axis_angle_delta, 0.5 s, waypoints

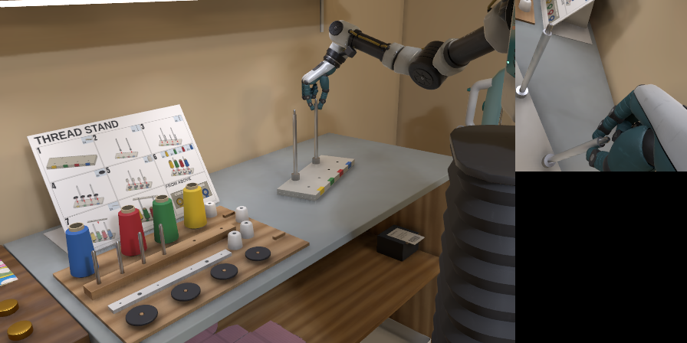R 511 -574 213, 0 0 -100, 91 41 0, 2, tips 15 33 124, 16 57 126, 6 43 74, -9 41 66, -21 39 59. Base. Camera 232 861 523, 30 -89 -34, -95 -30 -5

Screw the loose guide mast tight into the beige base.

position: -0.3 0.0 0.1; rotation: 0.00 0.00 -1.00 47.0; gripper: 0.0; thumb: 0.3 1.5 -0.4; index: 0.2 -1.5 -0.6; middle: 0.0 0.0 -0.5; ring: -0.1 0.0 -0.5; little: 0.1 0.1 -0.4
base: 0.0 0.0 0.0
